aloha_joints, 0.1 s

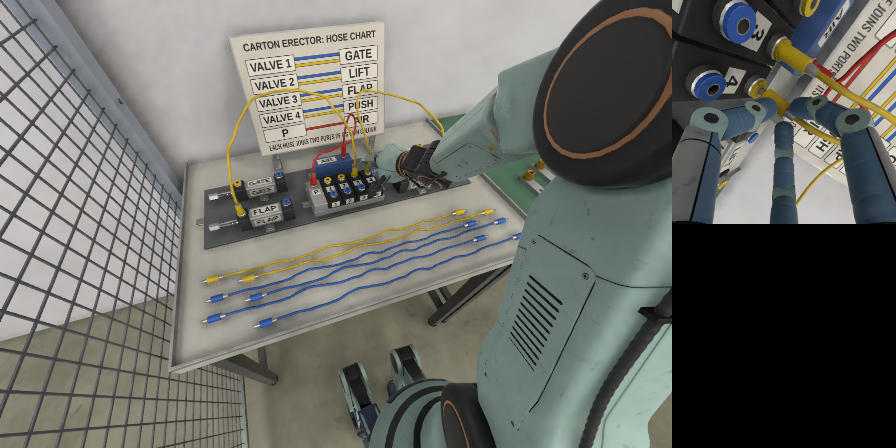R joints 17 10 122 121 30 -136, 557 -73 104, 82 16 -56, 55 7 83, 15, tips 0 -16 147, 13 8 147, -13 8 147. Torso joints 161. Base. Head -17 53. Camera 52 188 553, 58 -18 -80, -29 -96 0
[0.300, 0.167, 2.133, 2.120, 0.517, -2.381, 0.10, 0.000, -0.016, 0.147, 0.013, 0.008, 0.147, -0.013, 0.008, 0.147, 0.161, 0.000, 0.000, 0.000, -0.297, 0.923]

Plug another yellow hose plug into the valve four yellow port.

[0.284, 0.155, 2.089, 1.931, 0.426, -2.191, 0.11, 0.000, -0.015, 0.147, 0.013, 0.008, 0.147, -0.014, 0.008, 0.147, 0.161, 0.000, 0.000, 0.000, -0.297, 0.922]
